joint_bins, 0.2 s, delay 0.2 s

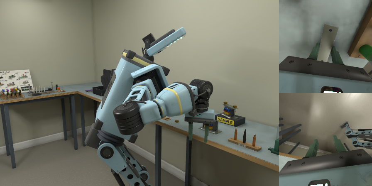R joints -41 61 83 135 91 -107 -45, 228 -503 170, 0 0 -100, -88 47 0, 49. L joints 128 117 -116 66 91 -74 66, 105 808 15, 0 0 -100, -90 -44 0, 38. Torso joints 413. Base. Camera -132 -1324 541, 14 97 -20, 99 -14 -1

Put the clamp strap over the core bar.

128 128 128 128 128 128 128 115 119 131 147 134 126 117 130 0 128 128 128 128
